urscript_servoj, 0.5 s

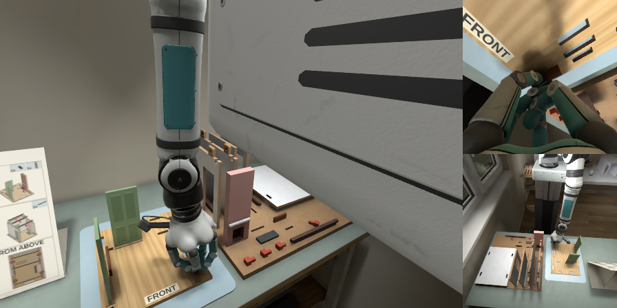R joints -23 73 105 -54 9 162, 438 124 36, 1 -14 -99, 8 -99 14, 5, tips 0 -7 145, -20 7 92, 6 10 147, -7 10 148, 14 4 119. Torso joints 934. Base. Camera 58 258 469, 82 -45 -36, -46 -89 5
servoj([-0.3951, 1.2702, 1.8242, -0.9421, 0.1571, 2.8287])
rq_move(248)
set_thumb([0.000, -0.007, 0.145])
set_index([-0.020, 0.007, 0.092])
set_middle([0.006, 0.010, 0.147])
set_ring([-0.007, 0.010, 0.148])
set_little([0.014, 0.004, 0.119])
set_torso([0.934])
set_base([0.000, 0.000, 0.0000])

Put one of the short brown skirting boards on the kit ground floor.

servoj([-0.3936, 1.2789, 1.8180, -0.9549, 0.1558, 2.8400])
rq_move(255)
set_thumb([0.000, -0.002, 0.142])
set_index([-0.020, 0.007, 0.094])
set_middle([0.001, 0.001, 0.142])
set_ring([-0.002, 0.001, 0.142])
set_little([0.016, 0.005, 0.115])
set_base([0.000, 0.000, -0.0001])
